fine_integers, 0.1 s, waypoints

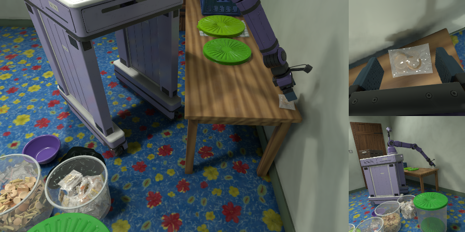R 973 350 591, 52 33 -79, 52 -86 -1, 94. Camera 1243 -627 1275, -52 49 -70, 68 73 1
97278,35044,59128,-27085,-7484,-9143,9364

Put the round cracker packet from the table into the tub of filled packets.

97278,35104,55871,-27080,-7482,-9149,9400
